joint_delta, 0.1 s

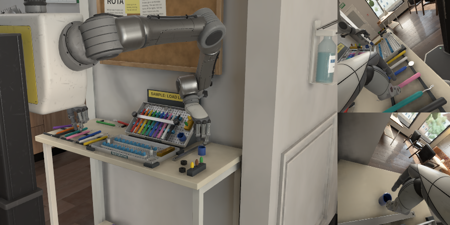R joints 90 37 -123 74 -76 81 -13, 576 -256 61, -1 0 -100, -49 -87 0, 15, tips 15 28 134, 17 73 135, 7 46 79, -11 44 71. L joints 84 76 -144 110 12 25 30, 438 320 46, 0 -7 -100, 0 100 -7, 7, tips 16 -33 134, 17 -67 136, 7 -47 80, -11 -43 71. Torso joints 824. Camera -645 -1021 545, 77 59 -25, 60 -80 -1

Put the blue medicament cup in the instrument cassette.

R499497499496500502502501t500500500i500500500m500501501r500500500 L500500500500500500500499t501500500i500500500m500500500r500500499
